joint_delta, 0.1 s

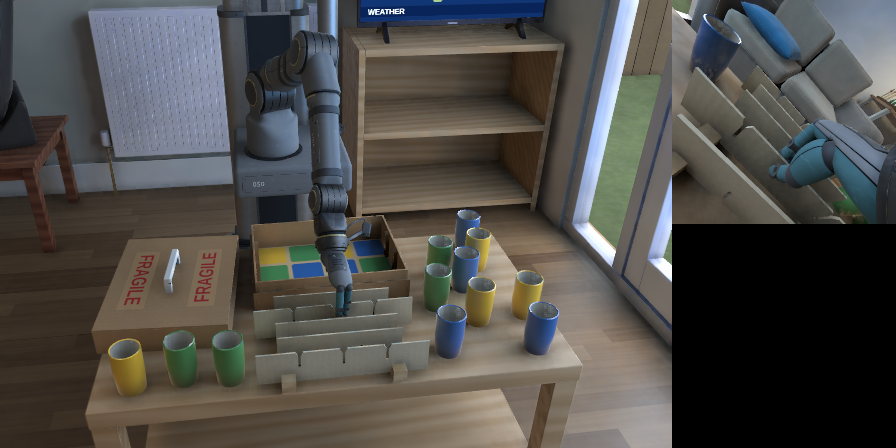R joints -25 52 -16 95 2 -6 18, 596 101 510, 7 0 -100, 100 0 7, 0, tips 13 31 104, 17 42 105, 3 44 104. Torso joints 267. Base. Camera 1555 -46 1256, -86 12 -49, 14 99 0

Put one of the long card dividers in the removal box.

R499455498516494526494501t501513495i499494497m500499499 B500500500
